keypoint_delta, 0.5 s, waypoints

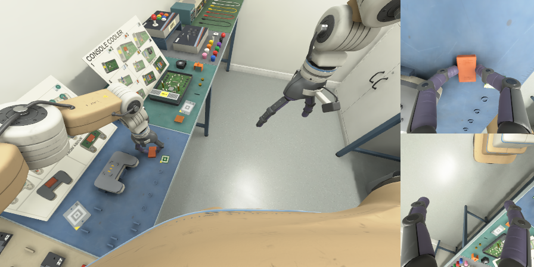R 242 364 292, 0 100 0, -97 0 -25, 126, tips 0 -74 146, 0 74 147. L -207 616 314, 0 100 0, 100 0 8, 26, tips 0 21 145, 0 -22 146. Base. Camera 633, 0 84 55, 100 0 0

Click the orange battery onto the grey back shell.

R500500500 L482459489484500496515500502t500474489i500538481 B500500500
